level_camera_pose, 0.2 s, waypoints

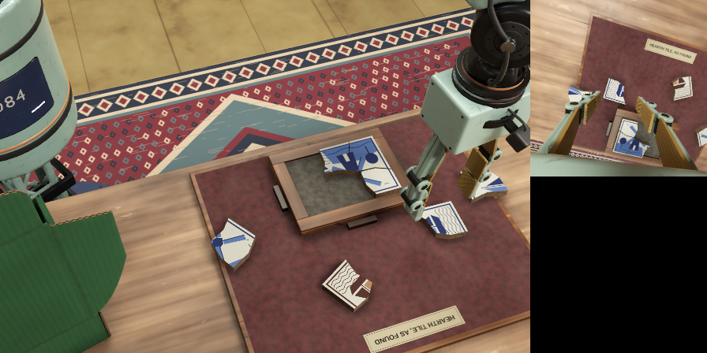R 272 808 591, -2 100 1, -90 -1 -44, 89. Camera 900, 0 79 61, 100 0 0
R568702398498600501410499456089

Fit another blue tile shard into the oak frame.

R572707395500600499405500470089
